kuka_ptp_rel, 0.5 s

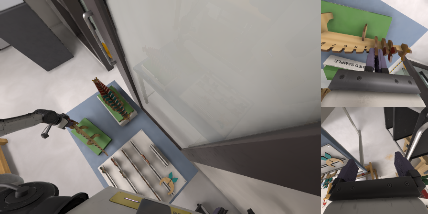R joints -66 21 19 133 -148 87 -139, -23 -370 184, -30 7 -95, -62 -77 14, 94. L joints 22 86 -79 83 94 -33 -27, 245 655 160, 0 0 -100, 36 93 0, 6. Torso joints 683. Camera 215 13 920, 36 9 -93, 24 -97 0

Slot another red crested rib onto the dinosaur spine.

R: PTP_REL {A1 0.01, A2 -0.03, A3 -0.05, A4 0.00, A5 -0.04, A6 -0.01, A7 0.01}
L: PTP_REL {A1 0.24, A2 1.18, A3 0.29, A4 1.47, A5 -0.39, A6 -0.53, A7 0.67}
L: GRIP(20.9)
